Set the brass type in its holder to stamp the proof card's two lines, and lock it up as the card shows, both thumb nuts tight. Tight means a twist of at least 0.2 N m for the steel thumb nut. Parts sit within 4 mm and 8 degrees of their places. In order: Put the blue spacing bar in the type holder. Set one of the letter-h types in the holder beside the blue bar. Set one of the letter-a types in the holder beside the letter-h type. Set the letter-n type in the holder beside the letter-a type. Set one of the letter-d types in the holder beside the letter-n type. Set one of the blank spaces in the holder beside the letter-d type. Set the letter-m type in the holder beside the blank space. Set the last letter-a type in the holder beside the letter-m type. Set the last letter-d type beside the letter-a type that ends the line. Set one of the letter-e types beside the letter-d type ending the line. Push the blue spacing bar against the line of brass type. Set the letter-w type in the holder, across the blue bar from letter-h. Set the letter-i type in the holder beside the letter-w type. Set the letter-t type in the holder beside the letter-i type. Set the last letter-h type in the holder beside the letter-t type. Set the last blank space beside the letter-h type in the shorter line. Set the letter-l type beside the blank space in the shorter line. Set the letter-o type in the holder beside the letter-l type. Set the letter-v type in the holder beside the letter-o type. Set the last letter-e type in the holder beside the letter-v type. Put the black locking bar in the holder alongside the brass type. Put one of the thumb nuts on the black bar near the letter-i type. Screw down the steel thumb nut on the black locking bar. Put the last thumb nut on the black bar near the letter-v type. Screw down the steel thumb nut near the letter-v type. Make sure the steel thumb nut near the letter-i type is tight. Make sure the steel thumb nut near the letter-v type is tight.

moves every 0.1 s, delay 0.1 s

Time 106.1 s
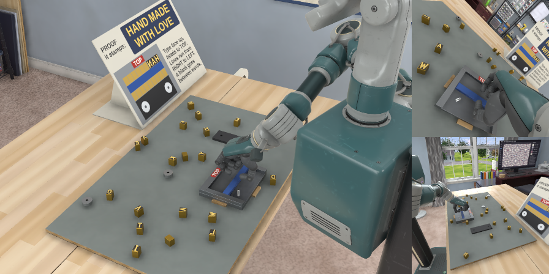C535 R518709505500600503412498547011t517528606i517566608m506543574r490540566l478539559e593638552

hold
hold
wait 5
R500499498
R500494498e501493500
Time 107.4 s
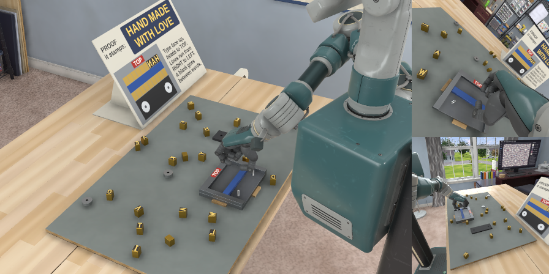C535 R518703506500600503412498547011t517528606i517566608m506543574r490540566l478540559e594632552

hold
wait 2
Ri500500501
R500500499t501496506i499506508
Rt500484515i497519516
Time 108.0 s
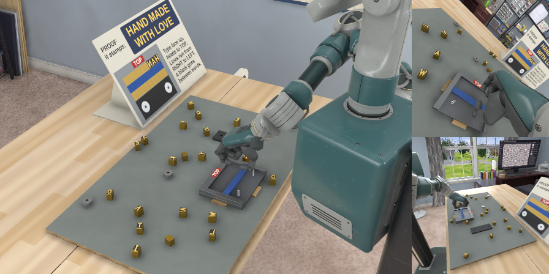C535 R518703505500600503412498547011t517528606i517566608m506543574r490540566l478540559e594632552

Rt502470517i498533515
Rt499468511i499532507
Rt499476503
Rt497488499i501508499
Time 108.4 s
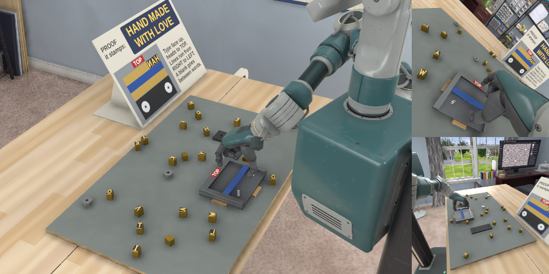C535 R518703506500600503412498547054t519501624i515598625m506543574r490540566l478540559e594632552

Rt497494499
Rt498497499i500501500
hold
hold
R498497504501502500500t500508501i500497501
